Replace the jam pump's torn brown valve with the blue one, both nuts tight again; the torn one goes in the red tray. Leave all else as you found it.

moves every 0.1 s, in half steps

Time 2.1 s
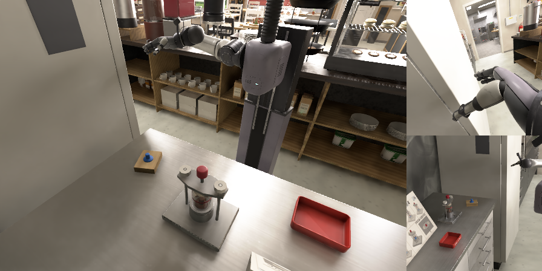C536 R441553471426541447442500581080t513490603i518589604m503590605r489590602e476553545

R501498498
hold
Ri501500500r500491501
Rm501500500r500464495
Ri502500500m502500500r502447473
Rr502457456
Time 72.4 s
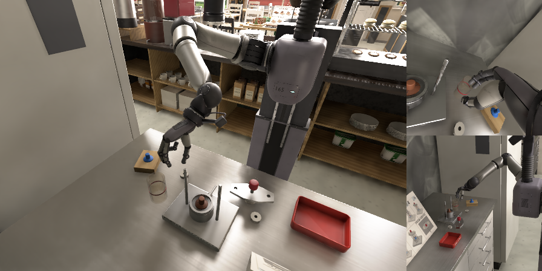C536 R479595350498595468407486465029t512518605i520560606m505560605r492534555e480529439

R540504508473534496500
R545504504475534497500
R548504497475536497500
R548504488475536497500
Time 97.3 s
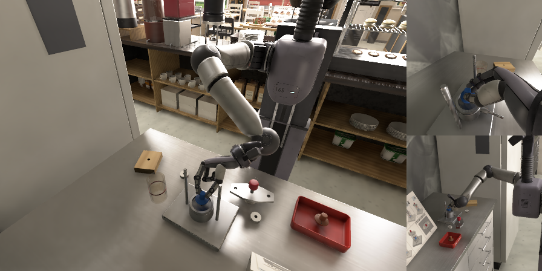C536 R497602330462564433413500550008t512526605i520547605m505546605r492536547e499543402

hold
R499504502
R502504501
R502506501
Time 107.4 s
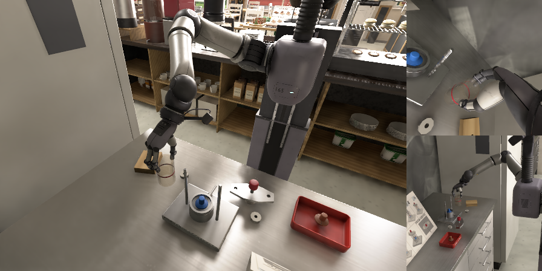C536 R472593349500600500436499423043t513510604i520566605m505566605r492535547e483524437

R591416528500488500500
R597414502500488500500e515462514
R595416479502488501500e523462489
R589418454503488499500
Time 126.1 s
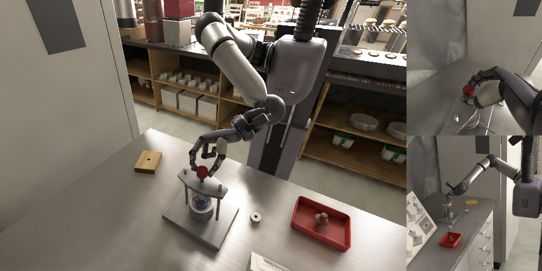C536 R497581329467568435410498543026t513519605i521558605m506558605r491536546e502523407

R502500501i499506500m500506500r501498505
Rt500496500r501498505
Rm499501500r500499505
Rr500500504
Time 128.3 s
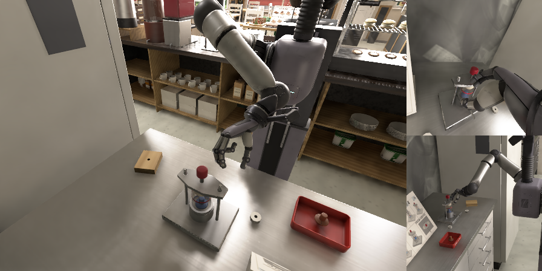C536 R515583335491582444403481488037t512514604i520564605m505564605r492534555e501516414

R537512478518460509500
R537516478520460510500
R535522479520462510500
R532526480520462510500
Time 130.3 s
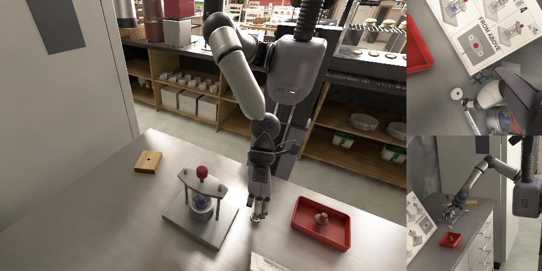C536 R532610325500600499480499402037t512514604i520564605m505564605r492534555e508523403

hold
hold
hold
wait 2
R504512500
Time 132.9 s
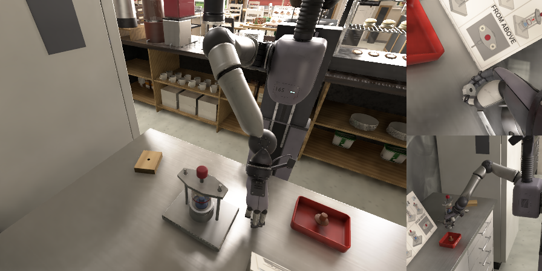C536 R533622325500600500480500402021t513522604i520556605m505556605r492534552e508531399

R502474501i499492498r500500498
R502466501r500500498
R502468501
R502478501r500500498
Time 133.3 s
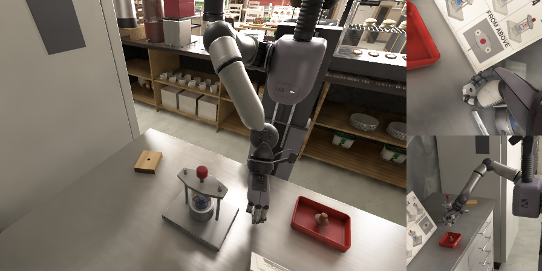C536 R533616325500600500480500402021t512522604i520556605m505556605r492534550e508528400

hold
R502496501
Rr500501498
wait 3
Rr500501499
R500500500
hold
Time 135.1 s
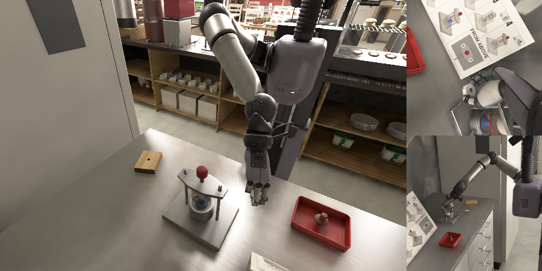C536 R528595324500600500489500401021t512522604i520556605m505556605r492536546e504517410

R415414492500484500500
R402430490500486500500
R406442492502486501500
R434472495
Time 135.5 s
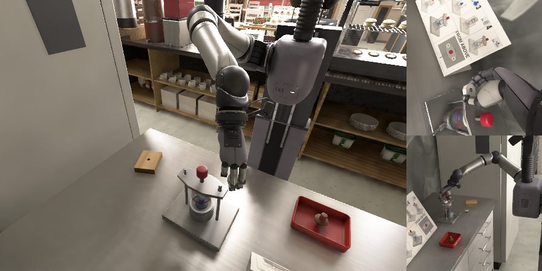C536 R512581322501600500498500400021t512522604i520556605m505556605r492536546e495520417

R463502498499494502500
hold
R497508501499498502500
hold
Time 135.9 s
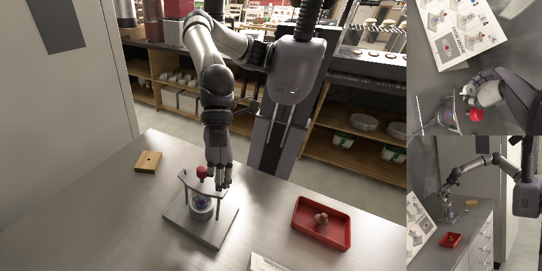C536 R507581322500600500501500400021t512522604i520556605m505556605r492536546e493523418

hold
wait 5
R504498500
hold
R504498500
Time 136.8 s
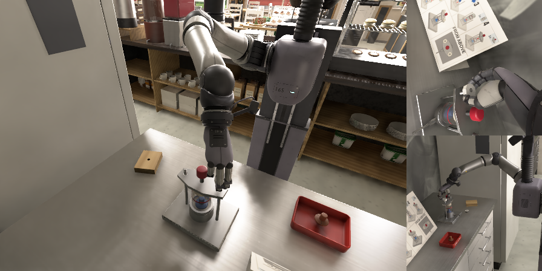C536 R507581322500600500501500400021t512522604i520556605m505556605r492536546e493523418

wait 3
R502502501
R503504499
R503506499
R503504499
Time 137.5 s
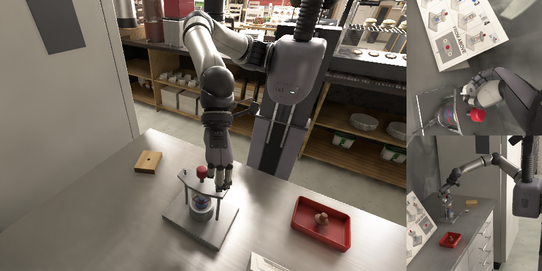C536 R507582322500600500501500400021t512522604i520556605m505556605r492536546e493523417

R502504501
R502504501
R502506501
R504506502
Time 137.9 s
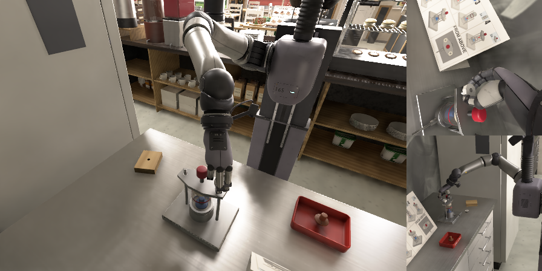C536 R507583322500600500501500400021t512522604i520556605m505556605r492536546e493524417

R504508502
R504510502
R502510501
R502508501
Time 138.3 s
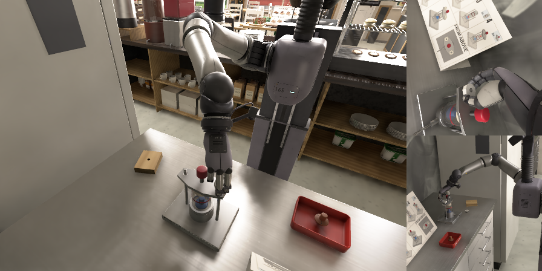C536 R507585322500600500501500400021t512522604i520556605m505556605r492536546e493524417

hold
hold
hold
R504498500500534500500
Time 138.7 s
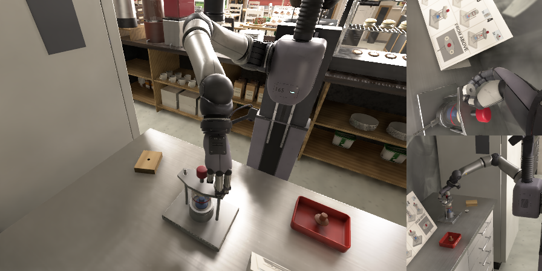C536 R507586322500600500501500400021t512522604i520556605m505556605r492536546e493525417

R504498500500566500500
R504498500500590500500t503513497
R503498499500590500500
R502498501499564502500
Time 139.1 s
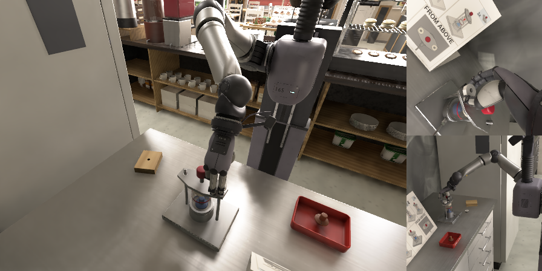C536 R507586322500600500457500410021t511522604i520556605m505556605r492536546e502516412

R502498501499532502500
hold
R502498501500502500500t503510498i499495499m500495499
Rt501504500i500498500m500498500
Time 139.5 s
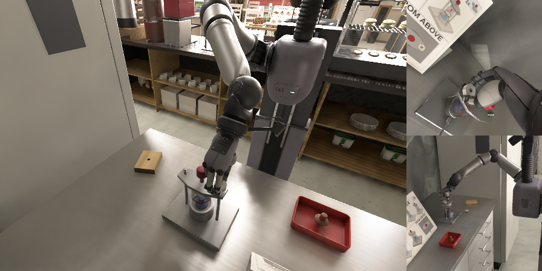C536 R507586322500600500445500417021t512522604i520556605m505555605r492536546e505514411

R504498500500496500500t499499500i500501500m500501500
R504500500500476500500t499498500i500502500m500502500
R503500499500456500500t500497500i500503500m500504500
R498500490500460500500t500496500i500504500m500504500
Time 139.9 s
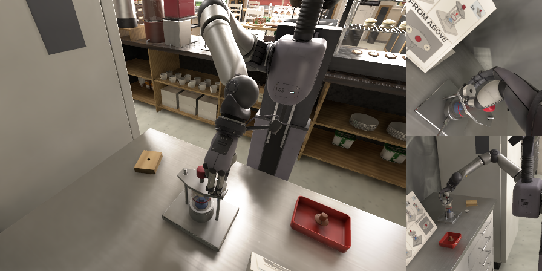C536 R507586322500600500455500411026t512519605i520558605m505558605r492536546e503515412

R493500477t501495500i500506500m500507500r500499504
R504500469m500505500r500498506
R517498466t501499500r500498507
R516498463500500500500
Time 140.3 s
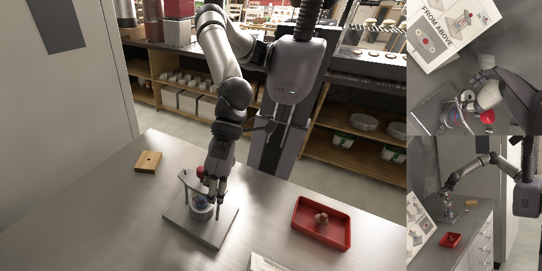C536 R507586318500600500464500407044t510507605i520564605m505564605r492534552e502519410

R504500460t503508500i500501500r500500503
R487500463t502510499
R472500471t500511499
R463498489t498509499
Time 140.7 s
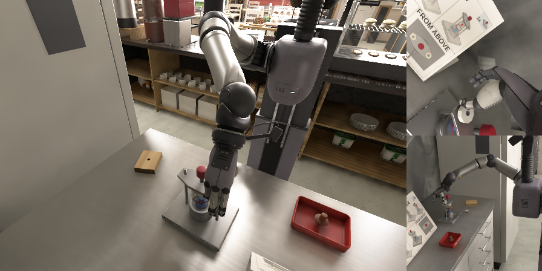C536 R506586311500600500464500407037t515515604i520564605m505564605r492534555e504523405

R465498508
R473496523t498499500
R484498532t499496501
R501498538
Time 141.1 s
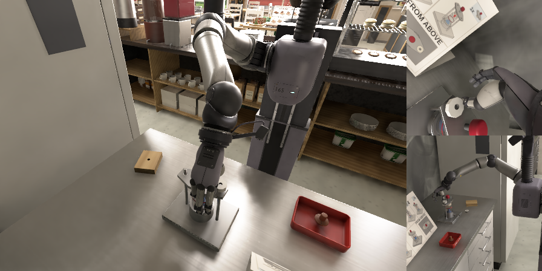C536 R500586313500600500464500407034t513518604i520565605m505564605r492534555e501523408

R517498537e495470524
R531500528t501494501
R542498514t502492501
R545500495t504493500
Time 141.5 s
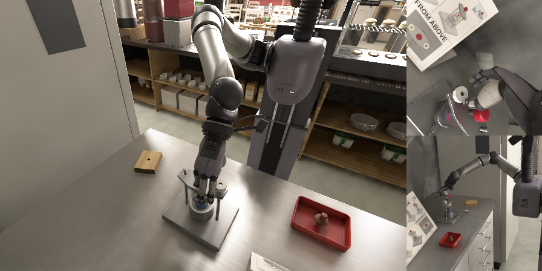C536 R503586319500600500464500407036t507516604i520565605m505564605r492534555e500519412

R542498478t507495500
R529498463t510500500
R512498457t510505500
R490500462t507510500
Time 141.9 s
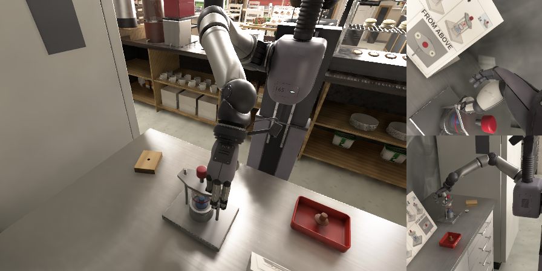C536 R508586315500600500464500407048t513504604i520565605m505564605r492534555e504520407

R474500472t502510500
R467498491t498505500
R467498508t496502500
R473498523t496500500
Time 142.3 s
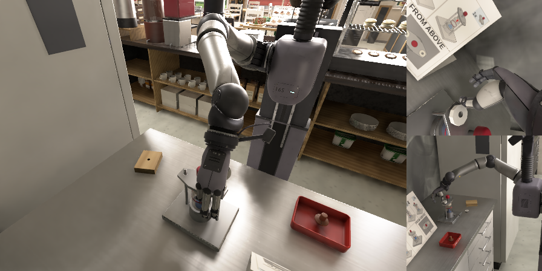C536 R503586311500600500464500407037t516515604i520565605m505564605r492534555e503524406

R483498534t496499500
R501500538t496497500
R517500539t496495501
R533500529t498493501
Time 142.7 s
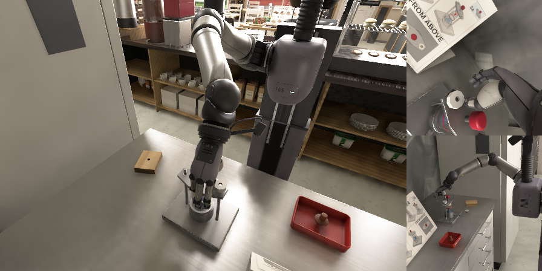C536 R500586317500600500464500407033t510519604i520565605m505564605r492534555e500521411

R542498514t501492501
R545498495t503493501
R541498480t506495501
R527498467t509500501
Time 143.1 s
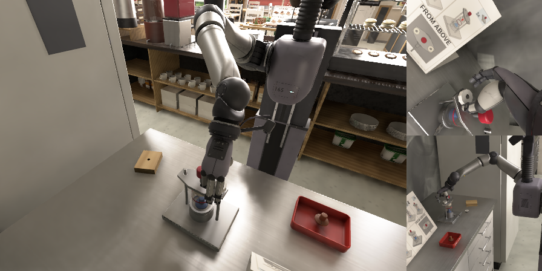C536 R505586318500600500464500407044t505508604i520565605m505564605r492534555e502519410

R513500460t510506500
R502500468t508510500
Rt504512499
Rt501509499
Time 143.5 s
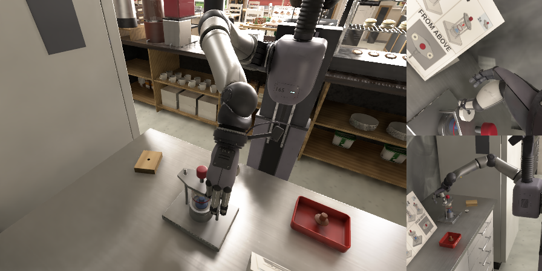C536 R508586312500600500464500407040t516512604i520565605m505564605r492534555e504522406

Rt498503500
Rt496500500
R503498499
R490498493
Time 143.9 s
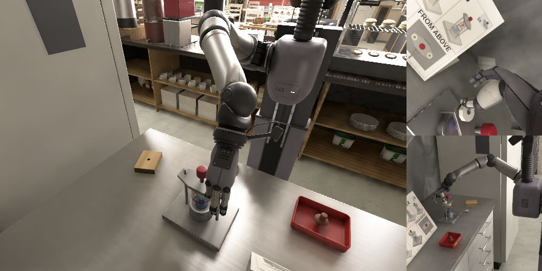C536 R508586312500600500464500407037t514515604i520565605m505564605r492534555e504522406

R477498489
R467498495
R465500508t498499501
R473498523
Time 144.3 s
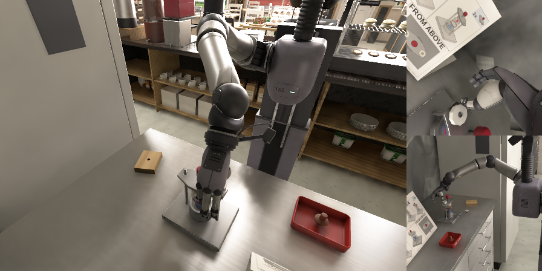C536 R503586311500600500464500407037t513515604i520565605m505564605r492534555e503524406

R483498534
R501498538t498498500
R517498537t498495500
R531500528t500494500e505474513
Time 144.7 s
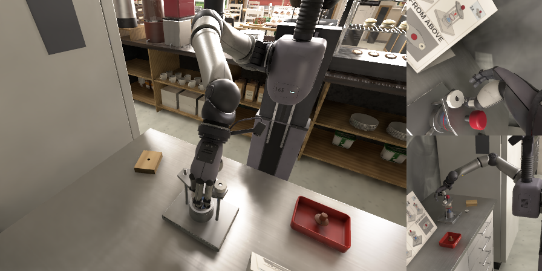C536 R500586317500600500464500407034t510518604i520565605m505564605r492534555e499521411

R542498514t502493500
R545498495t504493500
R542498478t506496500
R526498464t509500501
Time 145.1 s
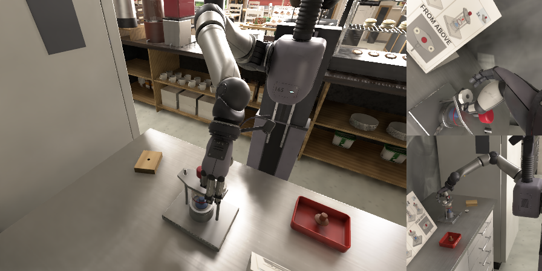C536 R506586318500600500464500407046t507506604i520565605m505564605r492534555e502519410

R511498459t509506501
R490498462t507510501
R474498472t503511500
R466498488t500509499
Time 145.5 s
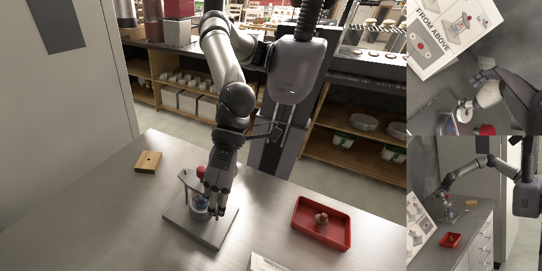C536 R506586311500600500464500407040t517512605i520565605m505564605r492534555e504523405

R466500506t498505499
R473498523t496500500
R484498532
R501496538
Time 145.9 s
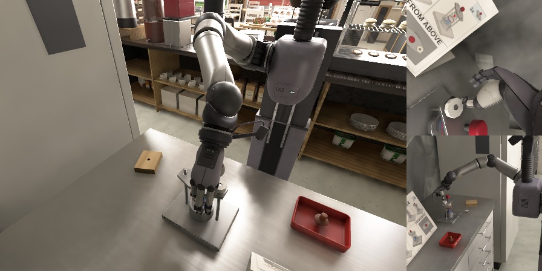C536 R500586313500600500464500407034t515518604i520565605m505564605r492534555e501523408

R517500537t498495500
R533500529t499493501
R544500515t501491501
R545498495t503491501
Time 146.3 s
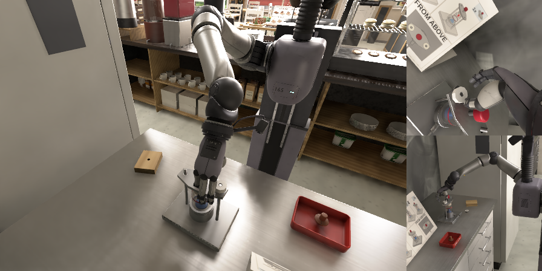C536 R502586318500600500464500407034t508518604i520565605m505564605r492534555e500519412

R544498479t507493501
R528498465t510499501
R511500459t510505501
R490500462t507509500
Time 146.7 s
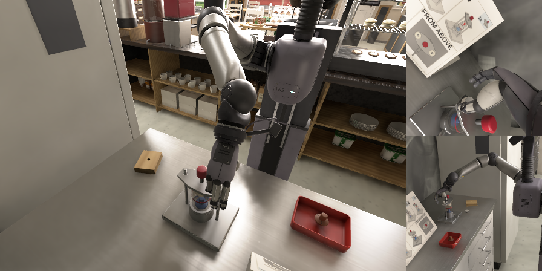C536 R508586315500600500464500407048t512503605i520565605m505564605r492534555e503521407

R474500472t503511500
R465498490t500509499
R465498508t498506499
R475496524t496501500
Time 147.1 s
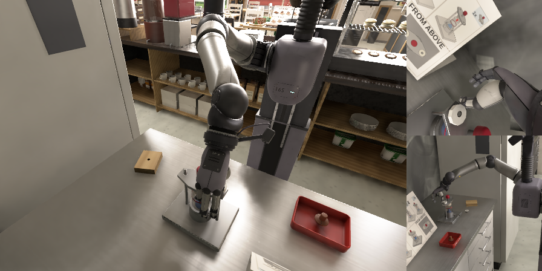C536 R502586311500600500464500407036t516516604i520565605m505564605r492534555e503524406

R486498533
R502498537t497498500
R516500536t497495500
R531500528t499493501
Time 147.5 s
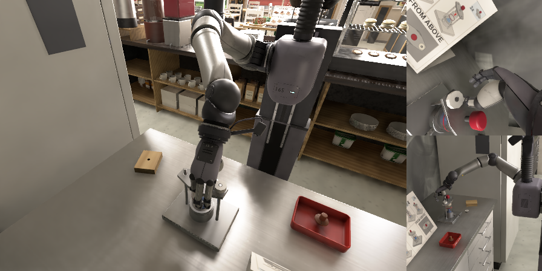C536 R500586316500600500464500407031t511520604i520565605m505564605r492534555e499521411

R541500520t501491501
R541498520t503491501e513476506
R535498524t507492501
R522498519t508496501
